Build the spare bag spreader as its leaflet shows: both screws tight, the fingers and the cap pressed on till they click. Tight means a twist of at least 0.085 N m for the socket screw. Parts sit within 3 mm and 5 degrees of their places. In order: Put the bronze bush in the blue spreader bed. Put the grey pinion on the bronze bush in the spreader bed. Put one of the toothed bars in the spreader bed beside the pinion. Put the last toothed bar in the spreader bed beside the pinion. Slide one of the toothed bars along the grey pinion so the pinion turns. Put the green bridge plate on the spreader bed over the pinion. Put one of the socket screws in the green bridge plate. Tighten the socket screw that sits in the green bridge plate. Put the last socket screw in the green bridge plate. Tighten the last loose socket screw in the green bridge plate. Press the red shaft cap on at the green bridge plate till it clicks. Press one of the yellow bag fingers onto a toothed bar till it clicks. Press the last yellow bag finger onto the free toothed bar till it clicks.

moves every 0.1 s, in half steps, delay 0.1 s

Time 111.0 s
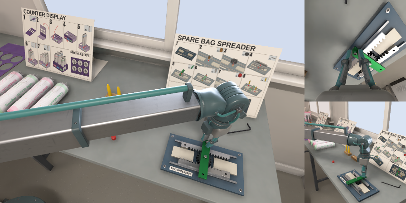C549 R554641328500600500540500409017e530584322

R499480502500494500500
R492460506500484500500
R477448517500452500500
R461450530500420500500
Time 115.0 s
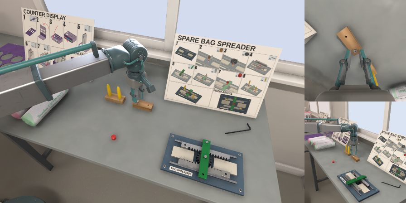C549 R487640379500600499427500432023e466584366

hold
R500510500
R500518500
R500522500503500500500
R500520500
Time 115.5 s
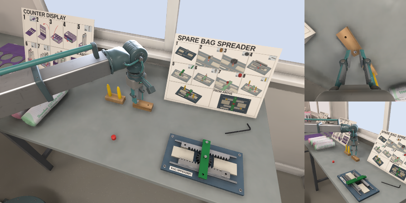C549 R487642379500600500427500432023e466585366

R500514500
R500508500500500500500
R500504500
R500502500500500500477
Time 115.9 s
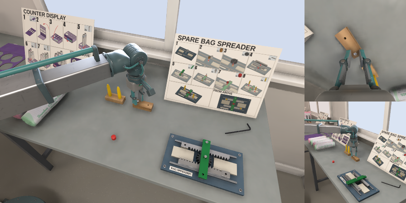C549 R487644379500600500427500432023e466587366

hold
hold
hold
hold
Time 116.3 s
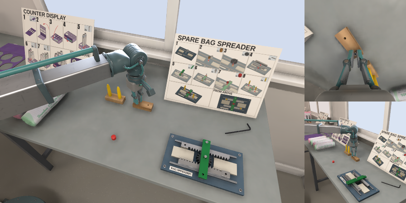C549 R486644379500600500427500432008e466587366

hold
hold
hold
R500484500
R503464497
